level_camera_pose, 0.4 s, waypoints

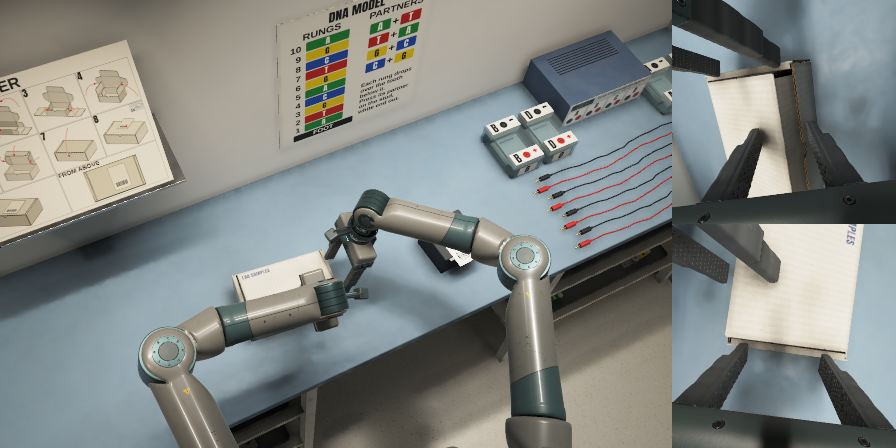R 79 1598 846, -25 96 -9, -34 0 94, 89. L 11 1580 758, -15 90 40, 31 43 -85, 57. Base. Camera 1685, 4 85 52, 100 -5 0
R520899462475596491466500594089 L503895439485590540531543415057 B500500500

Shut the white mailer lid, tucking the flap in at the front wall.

R520901461476597491466500594090 L504903437485591540531542415057
